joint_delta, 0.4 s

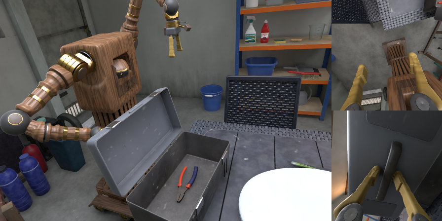R joints 149 107 -20 128 103 -69 -144, 393 -396 213, 96 -15 24, 24 -4 -97, 35. L joints 160 5 32 102 -17 -63 37, 408 91 393, 0 0 -100, 0 -100 0, 100. Torso joints 372. Camera 818 -948 658, -39 79 -47, 92 38 -13

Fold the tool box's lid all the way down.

R501500500500500501501465 L501501500502500501500500
